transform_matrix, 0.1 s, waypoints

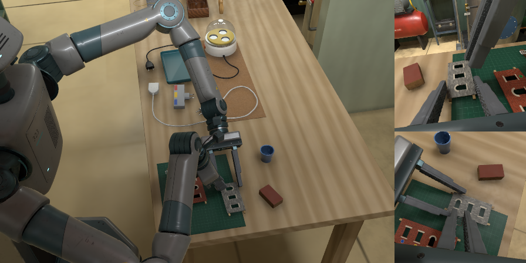R 621 -30 67, 37 20 -91, 39 -92 -4, 14. L 650 -2 20, 16 -85 -50, -98 -19 0, 58. Camera 579 -848 1155, -2 69 -72, 100 0 -3
right matrix: 0.840 0.393 0.373 0.621 0.340 -0.919 0.201 -0.030 0.422 -0.042 -0.906 0.067; gripper: 0.014
left matrix: 0.095 -0.982 0.164 0.650 -0.494 -0.189 -0.848 -0.002 0.864 -0.001 -0.503 0.020; gripper: 0.058

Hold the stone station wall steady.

right matrix: 0.853 0.293 0.432 0.645 0.238 -0.955 0.177 -0.018 0.465 -0.048 -0.884 0.058; gripper: 0.012
left matrix: 0.092 -0.982 0.165 0.651 -0.496 -0.189 -0.848 -0.002 0.864 -0.004 -0.504 0.021; gripper: 0.057
